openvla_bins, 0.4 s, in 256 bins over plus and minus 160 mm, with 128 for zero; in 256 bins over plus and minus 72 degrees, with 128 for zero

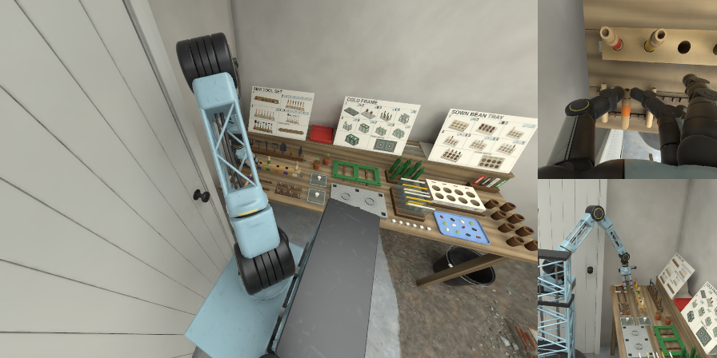R -169 -97 1126, -3 49 87, 96 26 -11, 7, tips 0 -17 176, 30 98 175, 0 14 178, -30 103 173. Base. Head -63 49. Camera 874, 0 -66 -75

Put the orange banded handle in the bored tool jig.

171 108 108 166 134 127 0 128 128 128 128 128 128 128 128 128 128 128 128 128 128 128 128 128
